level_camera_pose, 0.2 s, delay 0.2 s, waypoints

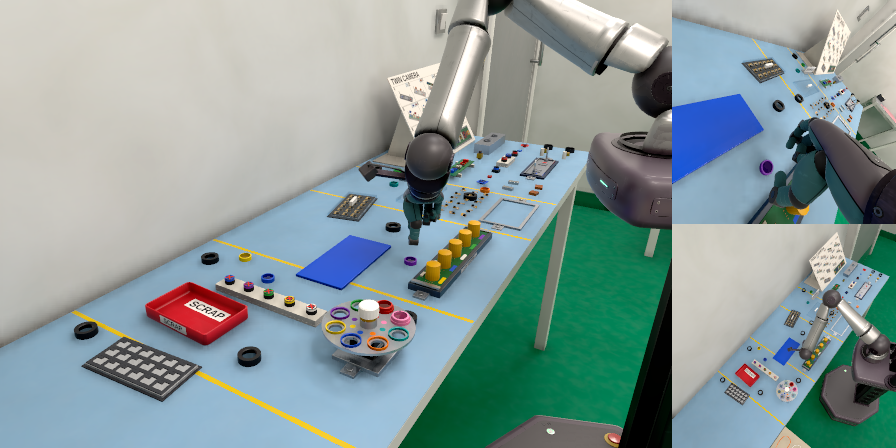R 151 460 968, 1 100 3, 10 -3 99, 22, tips 16 21 106, 17 73 107, 6 43 74, -10 40 66, -21 39 59. Base. Camera 517, 0 41 91, 100 0 0
R538615492501600503510497599022t500500500i500500500m500500500r500500500l500500500 B500500500

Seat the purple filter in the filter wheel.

R538621492501600503510497599023t500499501i500501500
